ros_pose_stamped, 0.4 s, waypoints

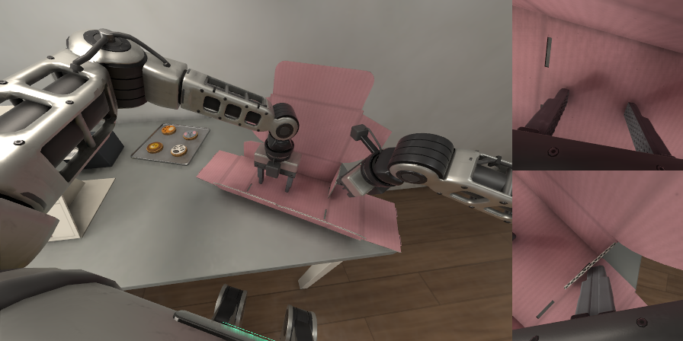R 456 -131 64, 48 17 -86, 70 -66 27, 0. L 436 48 15, 0 0 -100, -13 -99 0, 72. Base. Head 15 48. Camera 115 20 418, 65 17 -74, 25 -97 0
right_pose: {position: {x: 0.4559, y: -0.1314, z: 0.0636}, orientation: {x: 0.872, y: 0.411, z: 0.265, w: 0.028}}
right_gripper: {position: 0.0000}
left_pose: {position: {x: 0.4363, y: 0.0481, z: 0.0148}, orientation: {x: 0.998, y: -0.065, z: 0.002, w: 0.000}}
left_gripper: {position: 0.0719}
base: {forward: 0.0000, left: 0.0000, turn_left: 0.000}
head: {pan: 0.257, tilt: 0.830}

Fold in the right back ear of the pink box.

right_pose: {position: {x: 0.4835, y: -0.0737, z: 0.0300}, orientation: {x: 0.927, y: 0.309, z: 0.178, w: -0.118}}
left_pose: {position: {x: 0.4364, y: 0.0483, z: 0.0057}, orientation: {x: 0.998, y: -0.068, z: 0.001, w: -0.001}}
left_gripper: {position: 0.0720}
base: {forward: -0.0006, left: 0.0000, turn_left: 0.000}
